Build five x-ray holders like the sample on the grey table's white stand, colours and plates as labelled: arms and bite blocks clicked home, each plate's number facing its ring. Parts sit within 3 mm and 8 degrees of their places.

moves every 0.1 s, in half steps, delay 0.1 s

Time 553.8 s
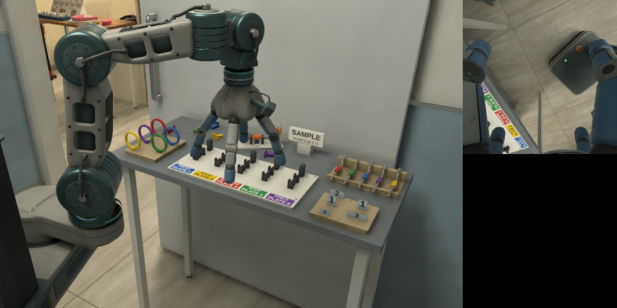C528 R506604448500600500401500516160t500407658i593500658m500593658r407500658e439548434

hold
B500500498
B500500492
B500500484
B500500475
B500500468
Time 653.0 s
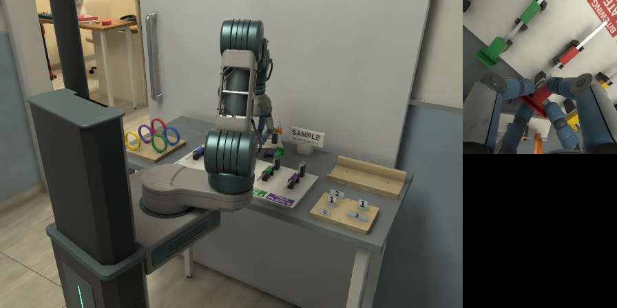C528 R521648562500600500414500551029t500476657i525500660m500524657r475500659e509555497

R501520502
R501518502
R501514502
R500508500
hold
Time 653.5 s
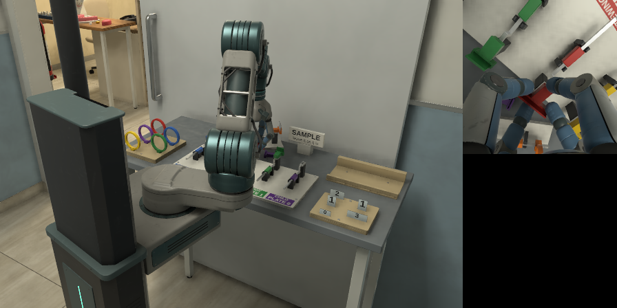C528 R522653563500600500414500551029t500476657i526500660m500524657r475500659e509556499

hold
R500502500488500508500t500505500i494500497m500495500r505500498
R500504500480500513500
R501504502483500511500t500505500e517518532
Rt500505500m500495500
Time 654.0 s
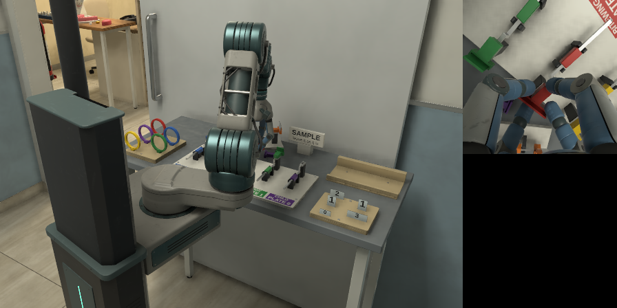C528 R522653563496600493414500551023t500479657i525500659m500521657r475500659e511557504

R501502497t500505500i495500498m500495500r504500498
Rt500505500m500495500
Rt500501500m500495500
R499502498t500502499i494500498m500498499r505500498
R499508498t500508496i484500493m500489494r515500494
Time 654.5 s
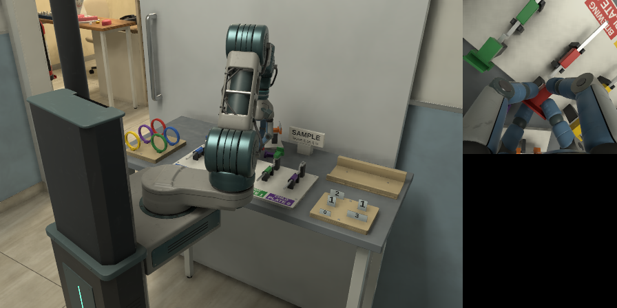C528 R522653563494599490414500551013t500484658i525500659m500516658r475500659e512559505

R499514498t500515492i474500487m500480488r525500488
R499518498t500518489i468500482m500474483r531500483
R499520498m500475484
R499520498501500497500
R498518497502500496500
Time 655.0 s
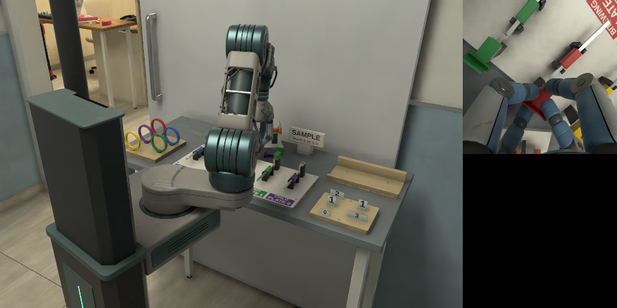C528 R522654563494599490414499551010t500486656i524500658m500514657r477500658e512559506

R498512497502500499500
R499506498498500501500
R499498498
R499492498498500501500
R499492498498500501500
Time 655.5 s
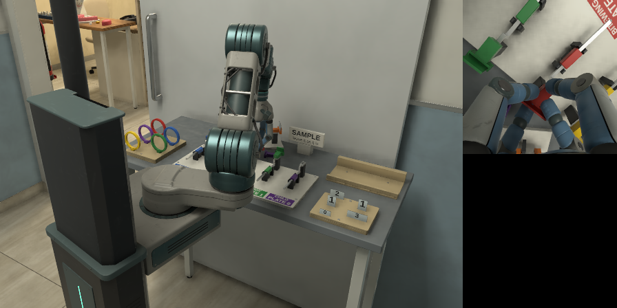C528 R522654563495599491414500551010t500486656i524500658m500514657r476500658e512558505

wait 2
R499496498t500509496i484500493m500487493r516500493
Rt500501500i500500499m500501500r501500500
R499498498t500498500i502500500m500502500r498500500
R499498498t500496500i504500500m500504500r496500500
R499488498t500487499i509500499m500512499r491500499
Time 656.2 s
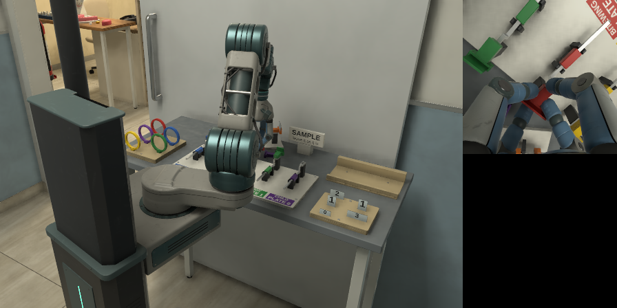C528 R522654563495599491414500551013t500484657i525500659m500517657r474500659e512558505

R501474502500502500500t500484500i510500499m500516500r487500499
R507462507500516500500t500488500i505500499m500513500r491500499
R514458514502532499500i501500500m500507501r500500499
R524468525503550498500i498500500r505500500
R527486530504562495500
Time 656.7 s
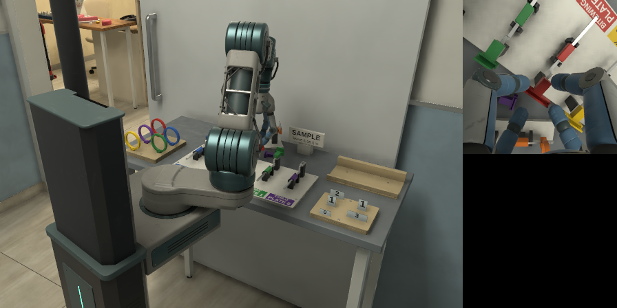C528 R523647564494600492421500561044t500468657i534500658m500532657r463500657e512557503

R531502532504568495500e512512514
R532510534504570495500e512514518
R531514532503570493500e509514520
R531520535503570493500
R528532532503566493500
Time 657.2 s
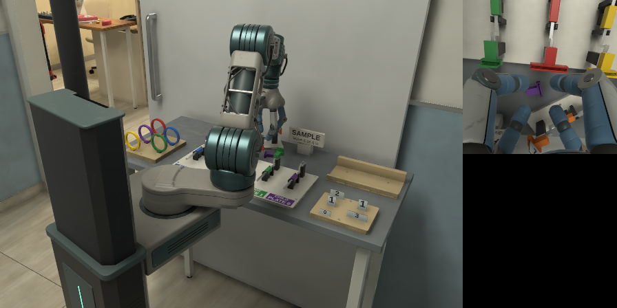C528 R531647573496600498471500596045t500468657i532500658m500532658r468500658e515559508

R526540528501558494500
R517538518499536496500
R507530507501516497500
R501518502502506499500
R500506500
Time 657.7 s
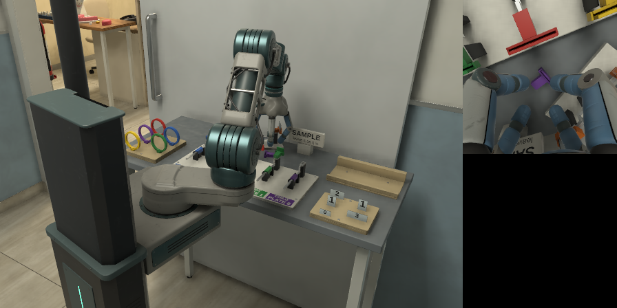C528 R537656579500600499513501599045t500468657i532500658m500532658r468500658e517563515

hold
hold
R500510500
R500522500500498500500
R500538500
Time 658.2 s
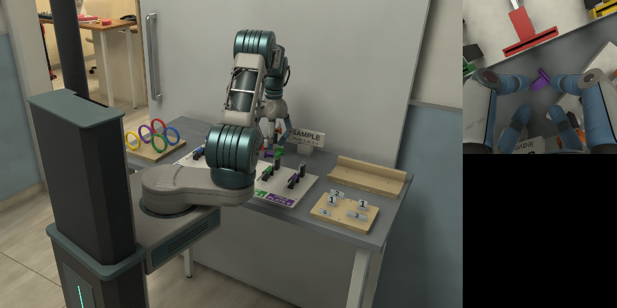C528 R537658579500600500514500599045t500468657i532500658m500532658r468500658e517564515

R499548498
R499542498
R500530500
R500514500
hold
